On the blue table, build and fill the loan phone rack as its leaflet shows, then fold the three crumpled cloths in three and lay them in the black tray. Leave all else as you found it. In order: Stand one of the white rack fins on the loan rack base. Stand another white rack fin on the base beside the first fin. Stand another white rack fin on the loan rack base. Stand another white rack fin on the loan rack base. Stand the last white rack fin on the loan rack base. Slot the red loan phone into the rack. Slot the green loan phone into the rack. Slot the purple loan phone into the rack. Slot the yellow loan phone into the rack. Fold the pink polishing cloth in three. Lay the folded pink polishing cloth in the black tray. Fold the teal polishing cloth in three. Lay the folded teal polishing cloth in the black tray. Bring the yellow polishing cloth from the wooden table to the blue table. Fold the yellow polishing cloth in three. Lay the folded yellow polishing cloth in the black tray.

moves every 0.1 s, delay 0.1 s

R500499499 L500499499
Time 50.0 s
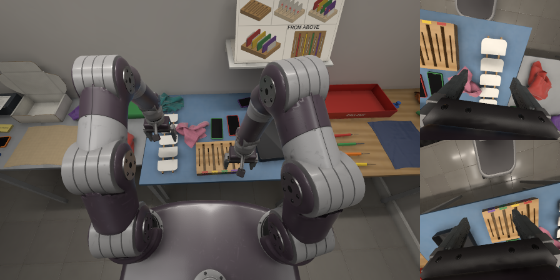C558 R530680326500600499400500502094e534555308 L448676359500600499400500501094e450561320 E500558

E491490
E469465
E444436
E428418
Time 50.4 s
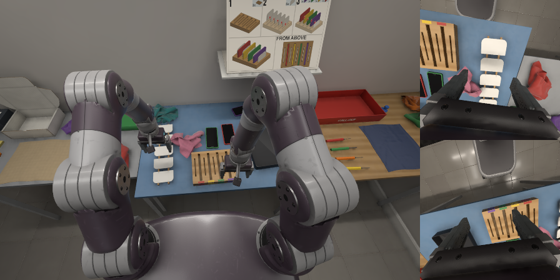C554 R523681327500600499400500495094e529556309 L439678354500600499400500494094e444562315 E496553

E430421
E452445
hold
hold
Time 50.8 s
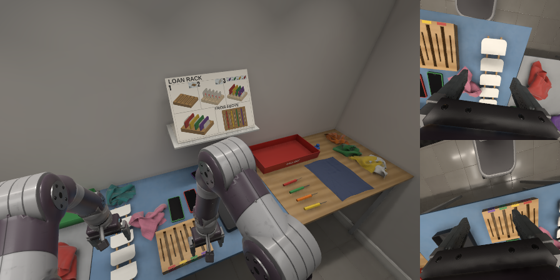C536 R496688327501600499405500468094e506563311 L408684331500600499405500468094e423569294 E481536

hold
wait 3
L501499499
L501499498 B501500500
L502499496 B503500500
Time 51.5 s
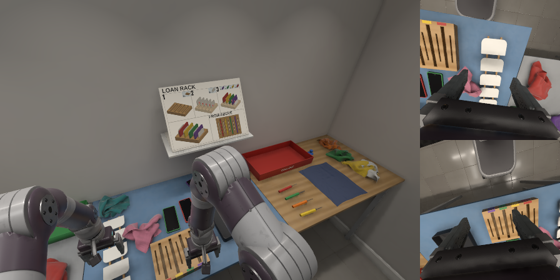C535 R494688327501600499406500466094e505564311 L406685329500600499406500466094e422570292 E480534

L502499495 B505500500
L503500494 B506500500
L503500492 B508500500
L504499489 B510500500
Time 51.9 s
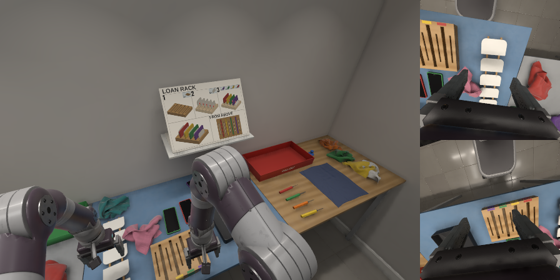C535 R494688327501600499406500466094e505564311 L407685327500600499406500466094e422569291 E480534

L505499488 B512500500
L505499487 B513500500
L505499486 B514500500
L506499486 B515500500
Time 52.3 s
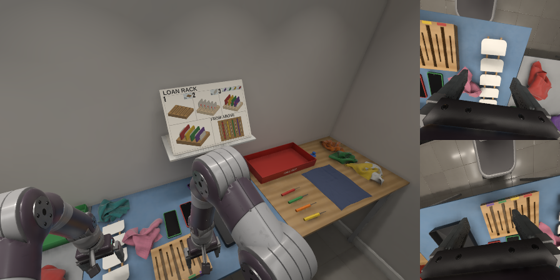C535 R494688327501600499406500466094e505564311 L409685322500600500406500466094e423567289 E480534

L506499485 B515500500
L506500484 B515500500
L506499484 B516500500
L506499484 B516500500
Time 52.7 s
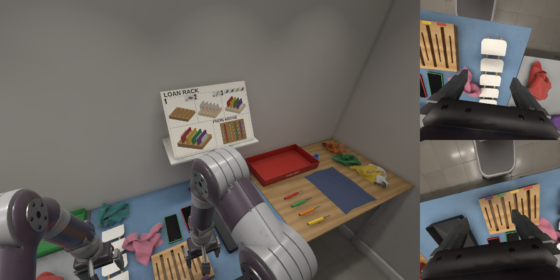C535 R494688327501600499406500466094e505564311 L411685315500600500406500466094e424565286 E480534

L506500485 B515500501
L506500486 B514500501
L506499486 B514500500
L505499487 B513500500
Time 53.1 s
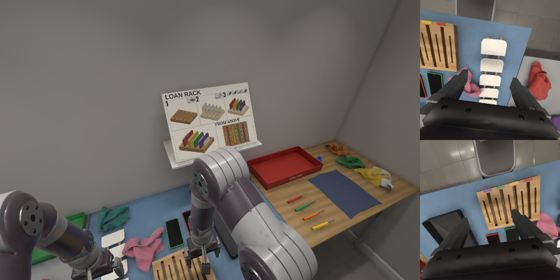C535 R494688327501600499406500466094e505564310 L414685309500600500406500466094e425563283 E480534

L504499489 B511500500
L504499491 B509500500
L504499491 B508500500
L503499493 B506500500
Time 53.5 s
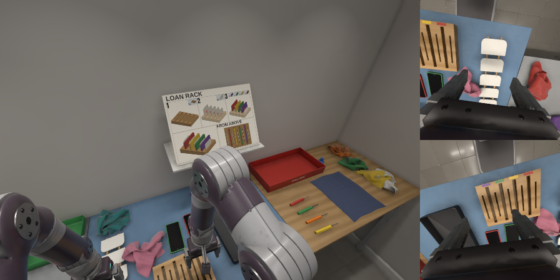C535 R494688327501600499406500466094e505564311 L415685305500600500406500466094e425562281 E480534

L502500495 B504500500
hold
hold
hold
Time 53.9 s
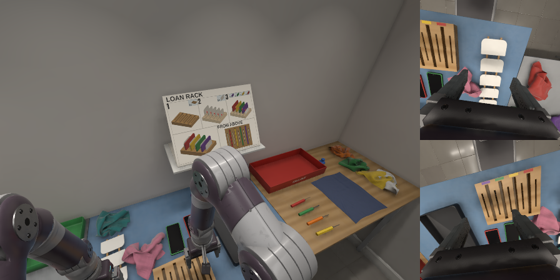C535 R494688327501600499406500466094e505564311 L416685303500600499406500466094e425561281 E480534

E501503
E512519
E531547
E551576
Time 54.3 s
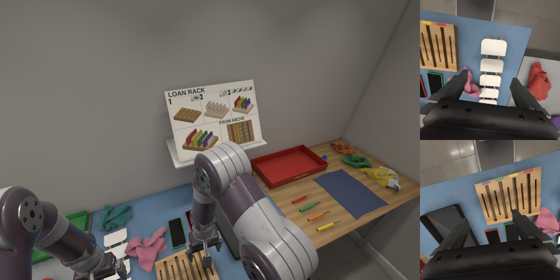C537 R497687327501600499405500469094e507563312 L418684306500600499405500469094e427560284 E481537

E560589
E554581
E535553
hold
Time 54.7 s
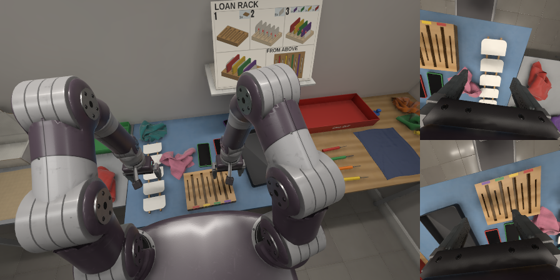C557 R520680329500600499400500492094e526555311 L438676327500600499400500492094e442553303 E495557

hold
hold
hold
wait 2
L500502498500503500500
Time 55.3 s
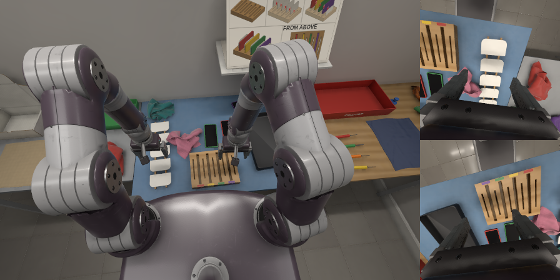C561 R524679329500600499400500496094e529554311 L442675330500600499400500495094e445552306 E497560

L500505496500507500497
L500508495500512500500
L500511494500515500500
L500512494501517500497
